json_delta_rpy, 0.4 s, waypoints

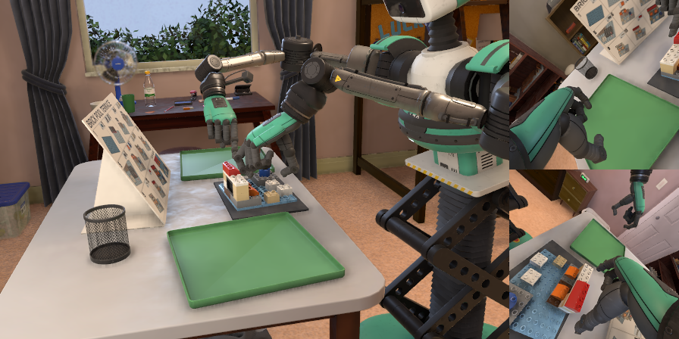R 566 -185 141, 0 0 -100, -2 100 0, 72, tips 15 -12 123, 15 106 123, 6 43 75, -10 40 66, -21 39 59. L 563 126 160, 0 0 -100, -94 34 0, 33, tips 15 -13 109, 15 -80 111, 6 -43 74, -10 -40 66, -21 -39 59. Base. Camera 830 967 459, -26 -92 -30, -96 29 -4

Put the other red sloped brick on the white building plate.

{"right": {"position": {"x": -11.3, "y": -25.0, "z": -6.1}, "rotation": {"roll": -0.1, "pitch": 0.1, "yaw": -13.3}, "grip": 0.48, "thumb": {"thumb_x": 0.1, "thumb_y": 17.5, "thumb_z": -1.7}, "index": {"index_x": 0.0, "index_y": -20.4, "index_z": -4.8}, "middle": {"middle_x": 0.0, "middle_y": 0.0, "middle_z": -0.1}, "little": {"little_x": 0.2, "little_y": 0.1, "little_z": 0.0}}, "left": {"position": {"x": 0.0, "y": 0.0, "z": -0.1}, "thumb": {"thumb_x": -0.1, "thumb_y": 0.2, "thumb_z": 0.0}, "index": {"index_x": 0.0, "index_y": 0.1, "index_z": 0.0}, "middle": {"middle_x": 0.0, "middle_y": 0.2, "middle_z": -0.1}, "ring": {"ring_x": -0.2, "ring_y": -0.2, "ring_z": -0.9}, "little": {"little_x": -0.1, "little_y": -0.4, "little_z": -0.3}}}
